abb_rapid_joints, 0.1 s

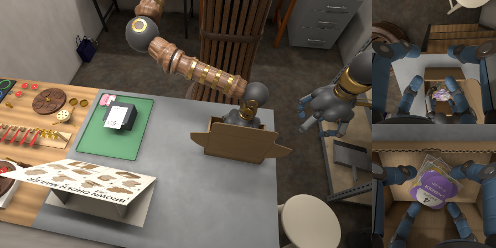R joints 15 71 -101 89 67 -81 35, 641 68 60, 5 -4 -100, 73 68 1, 87, tips 0 -53 179, 52 0 178, 0 53 179, -52 0 178. L joints 59 97 -110 114 89 -69 -84, 610 322 198, 0 0 -100, 73 68 0, 71, tips 0 45 179, 45 0 179, 0 -45 179, -45 -1 179. Torso joints 412. Base. Camera 1058 -45 862, -49 -12 -86, -18 98 -4
T_ROB_R: MoveAbsJ [14.6,70.7,-100.7,88.5,67.0,-80.9,35.1], vmax, fine, tool0;
T_ROB_R: g_MoveTo 86.9;
T_ROB_R: Set_thumb [0.0,-53.4,178.6];
T_ROB_R: Set_index [52.4,-0.1,178.2];
T_ROB_R: Set_middle [-0.4,53.1,178.6];
T_ROB_R: Set_ring [-52.4,-0.3,178.3];
T_ROB_L: MoveAbsJ [59.3,97.0,-109.5,113.6,88.6,-69.3,-83.8], vmax, fine, tool0;
T_ROB_L: g_MoveTo 70.5;
T_ROB_L: Set_thumb [0.0,45.3,179.3];
T_ROB_L: Set_index [44.9,-0.2,178.8];
T_ROB_L: Set_middle [0.3,-44.8,178.8];
T_ROB_L: Set_ring [-45.3,-0.5,179.1];
Set_torso [412.2];
Set_base [0.0,0.0,0.0];

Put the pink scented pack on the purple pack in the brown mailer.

T_ROB_R: MoveAbsJ [15.5,71.5,-99.2,90.1,68.5,-82.2,34.9], vmax, fine, tool0;
T_ROB_R: g_MoveTo 87.1;
T_ROB_R: Set_thumb [0.0,-53.0,178.6];
T_ROB_R: Set_index [52.2,-0.1,178.1];
T_ROB_R: Set_middle [-0.4,53.4,178.6];
T_ROB_R: Set_ring [-52.6,0.1,178.2];
T_ROB_L: MoveAbsJ [59.3,97.0,-109.5,113.6,88.6,-69.3,-83.7], vmax, fine, tool0;
T_ROB_L: g_MoveTo 70.7;
T_ROB_L: Set_thumb [0.0,45.2,179.2];
T_ROB_L: Set_index [45.4,-0.3,178.9];
T_ROB_L: Set_middle [0.0,-45.5,179.5];
T_ROB_L: Set_ring [-44.5,-0.6,178.5];
